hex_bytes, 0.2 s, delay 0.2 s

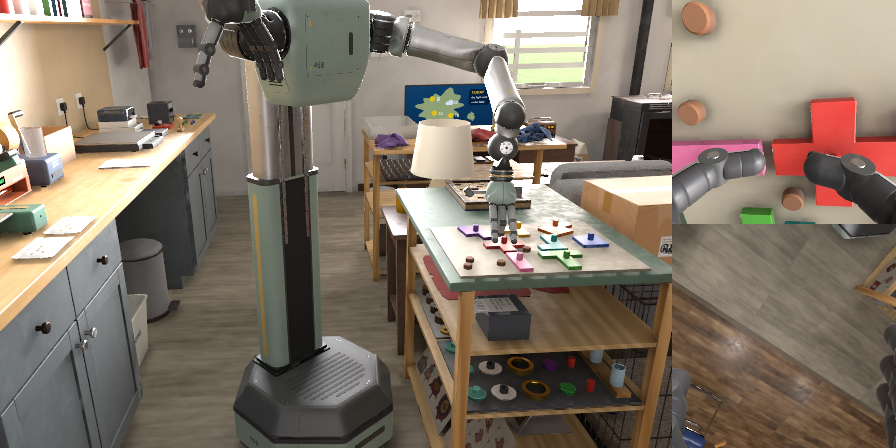R -172 71 1000, 0 100 0, 73 0 69, 126, tips 0 -75 145, 23 74 147, 0 74 147, -23 74 147. L 422 528 1395, -2 99 -14, 13 14 98, 23, tips 0 21 129, 23 -102 130, 0 -19 131, -23 -100 131. Base. Camera 1365, -1 33 94, 100 2 0

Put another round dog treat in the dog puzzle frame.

8017FC80180080080000080080080080080080080080080080080080081B6A283D7EF8047D8D22800800800800800800800800800800800800800800800
